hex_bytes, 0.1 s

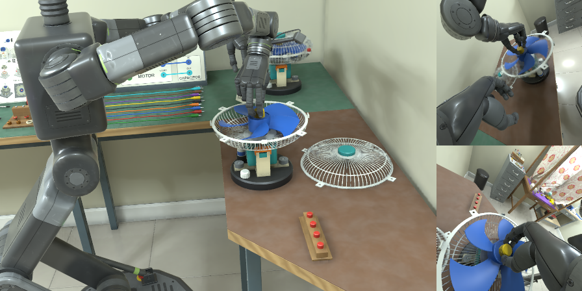R 70 490 1108, -1 100 0, -37 0 -93, 23, tips 14 27 125, 26 65 126, 6 65 126, -10 43 56, -22 41 51. L 36 461 1343, 0 100 0, -60 0 80, 37, tips 15 -21 124, 24 -72 125, 6 -73 125, -10 -40 66, -21 -39 60. Camera 688, -3 47 88, 100 7 0

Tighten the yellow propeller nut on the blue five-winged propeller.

8008008008057FA7F5BE98007F38027F881880480080C8048008008008008008008008008008008008009E1800800800800800800800800800800800800800800800
